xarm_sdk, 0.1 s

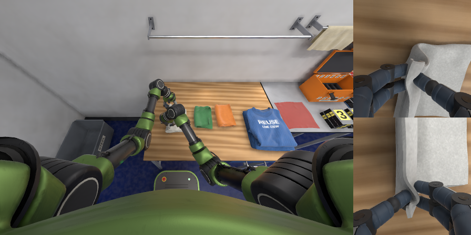R 486 53 918, 17 -8 -98, -2 -100 8, 3, tips 0 -9 143, 12 11 145, -12 10 145. L 634 49 918, 0 -2 -100, -2 -100 2, 4, tips 0 10 142, 12 -11 144, -12 -11 145. Base. Head 0 60. Camera 101 1 1681, 50 0 -87, 0 -100 0
right.set_servo_cartesian([485.6, 53.3, 917.8, 175.3, -9.7, -0.5])
right.set_gripper_position(17)
right.move_thumb(0.0, -9.2, 143.1)
right.move_index(11.5, 10.9, 145.4)
right.move_middle(-11.5, 10.0, 145.3)
left.set_servo_cartesian([633.5, 48.9, 917.8, 179.0, 0.2, -1.1])
left.set_gripper_position(26)
left.move_thumb(0.0, 9.8, 142.0)
left.move_index(11.5, -11.0, 144.4)
left.move_middle(-11.5, -11.3, 144.5)
base.move(0.0, 0.0, 0.0)
head.move(-0.1, 60.1)

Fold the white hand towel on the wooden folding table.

right.set_servo_cartesian([486.5, 35.8, 915.1, 176.2, -9.7, -0.6])
right.set_gripper_position(0)
right.move_thumb(0.0, 1.3, 137.9)
right.move_index(11.5, 1.9, 141.6)
right.move_middle(-11.5, 1.4, 141.4)
left.set_servo_cartesian([634.6, 31.4, 914.9, 179.9, 0.3, -1.1])
left.set_gripper_position(0)
left.move_thumb(0.0, -15.4, 127.0)
left.move_index(11.5, 11.1, 133.4)
left.move_middle(-11.5, 10.2, 134.0)
base.move(0.1, 0.0, 0.0)
